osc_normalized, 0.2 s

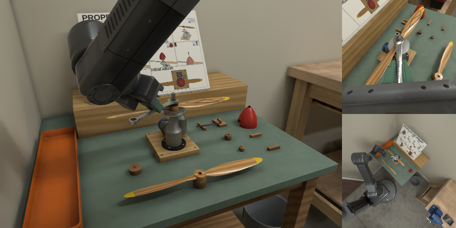R 539 259 167, 42 -57 -71, -82 -58 -2, 13. Base. Camera 17 411 396, 85 -32 -42, -35 -94 -1

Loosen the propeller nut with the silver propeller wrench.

[-0.044, -0.039, 0.001, -0.003, 0.005, 0.171, 1.00, 0.000, 0.000, 0.000]
